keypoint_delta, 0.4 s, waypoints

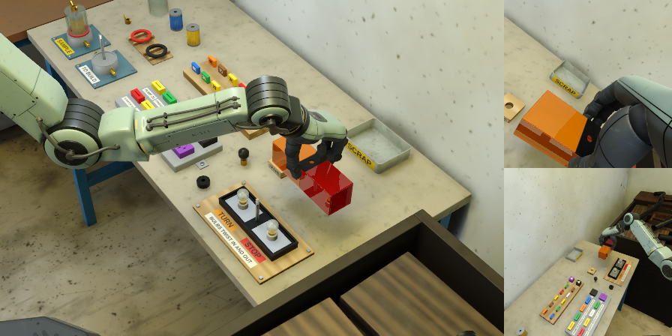R 117 1025 1052, 1 100 0, 82 -1 57, 51, tips 19 18 149, 30 88 150, 9 88 150, -13 49 71. Base. Camera 1182, 0 70 71, 100 0 0

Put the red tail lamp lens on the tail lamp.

R416495477510499508485501491t501514498i499493499m500493498r500501497 B500500500
